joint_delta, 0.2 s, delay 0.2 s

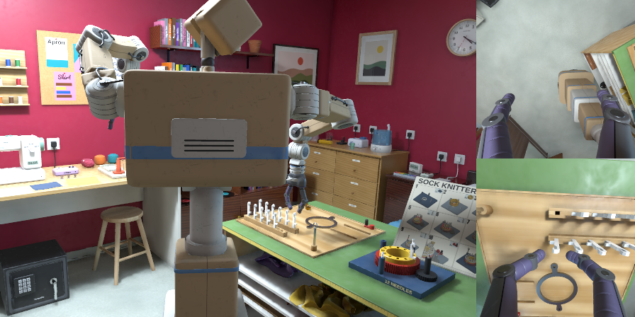R joints 79 50 -106 92 -65 -8 100, 371 -374 891, 1 1 -100, 86 51 1, 32, tips 0 -25 146, 0 24 146. L joints 129 20 -125 73 -84 40 -136, 454 280 1206, 0 0 -100, 0 -100 0, 126, tips 0 75 146, 0 -74 147. Torso joints 617. Base. Camera -1109 48 1380, 97 -12 -19, -12 -99 2

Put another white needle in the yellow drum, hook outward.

R479483496465518501484485t500510500i500492501
